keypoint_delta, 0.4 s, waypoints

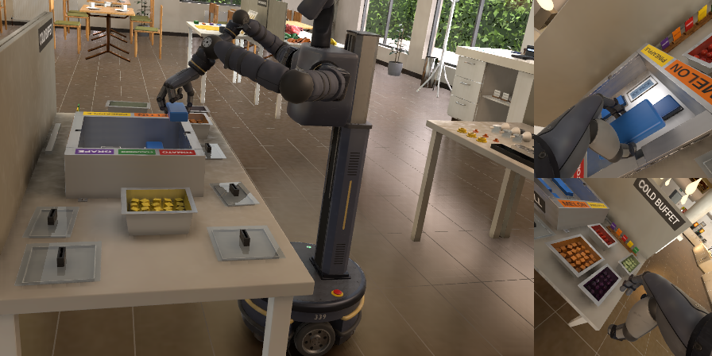R -180 357 2304, 0 100 0, -88 0 -47, 66, tips 15 6 124, 24 87 125, 6 88 125, -10 40 66, -22 39 60. L -245 401 1652, 2 100 0, 97 -2 25, 50, tips 15 -13 124, 24 -78 125, 6 -78 125, -10 -42 56, -22 -42 51. Base. Camera 576, 3 34 94, 100 -9 0

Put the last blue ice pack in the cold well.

R501500500496500498503500504t500500500i500500500m500500500r500500500l500500500 L370505505483502496511500503t501482497i499509498m500509498r499499499l500500500 B500500500
